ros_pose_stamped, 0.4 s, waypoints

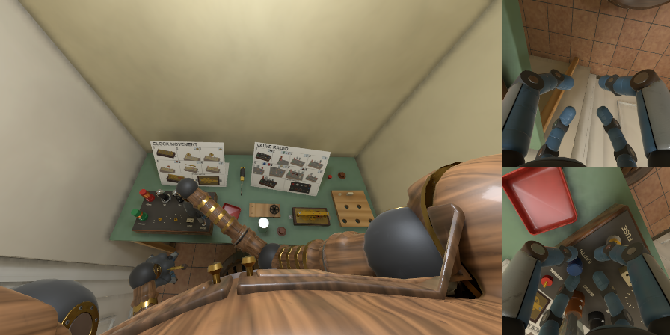R 435 181 108, 0 0 -100, 4 100 0, 42, tips 0 -32 179, 30 0 179, -1 30 179, -32 4 180. L 214 392 34, 15 16 -98, -72 -66 -22, 59, tips 0 40 179, 39 0 179, 0 -39 179, -39 0 179. Base. Camera 101 -9 991, 53 -10 -84, -19 -98 0
right_pose: {position: {x: 0.4346, y: 0.1809, z: 0.1083}, orientation: {x: 0.020, y: 1.000, z: -0.001, w: 0.002}}
right_gripper: {position: 0.0421}
right_thumb: {thumb_x: 0.0000, thumb_y: -0.0317, thumb_z: 0.1791}
right_index: {index_x: 0.0299, index_y: 0.0001, index_z: 0.1788}
right_middle: {middle_x: -0.0006, middle_y: 0.0300, middle_z: 0.1786}
right_ring: {ring_x: -0.0325, ring_y: 0.0042, ring_z: 0.1798}
left_pose: {position: {x: 0.2137, y: 0.3922, z: 0.0343}, orientation: {x: -0.910, y: 0.401, z: -0.036, w: 0.102}}
left_gripper: {position: 0.0595}
left_thumb: {thumb_x: 0.0000, thumb_y: 0.0398, thumb_z: 0.1790}
left_index: {index_x: 0.0393, index_y: 0.0000, index_z: 0.1787}
left_middle: {middle_x: 0.0000, middle_y: -0.0393, middle_z: 0.1790}
left_ring: {ring_x: -0.0393, ring_y: 0.0000, ring_z: 0.1790}
base: {forward: 0.0000, left: 0.0000, turn_left: 0.000}

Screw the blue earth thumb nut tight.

right_pose: {position: {x: 0.4620, y: 0.1607, z: 0.1075}, orientation: {x: 0.022, y: 1.000, z: -0.001, w: -0.002}}
right_gripper: {position: 0.0407}
right_thumb: {thumb_x: 0.0000, thumb_y: -0.0307, thumb_z: 0.1786}
right_index: {index_x: 0.0303, index_y: 0.0005, index_z: 0.1784}
right_middle: {middle_x: -0.0007, middle_y: 0.0292, middle_z: 0.1788}
right_ring: {ring_x: -0.0294, ring_y: -0.0007, ring_z: 0.1788}
left_pose: {position: {x: 0.2134, y: 0.3918, z: 0.0345}, orientation: {x: -0.910, y: 0.401, z: -0.036, w: 0.103}}
left_gripper: {position: 0.0599}
left_thumb: {thumb_x: 0.0000, thumb_y: 0.0399, thumb_z: 0.1790}
left_index: {index_x: 0.0397, index_y: 0.0000, index_z: 0.1792}
left_middle: {middle_x: 0.0000, middle_y: -0.0396, middle_z: 0.1791}
left_ring: {ring_x: -0.0397, ring_y: 0.0000, ring_z: 0.1791}
base: {forward: -0.0003, left: 0.0002, turn_left: 0.001}
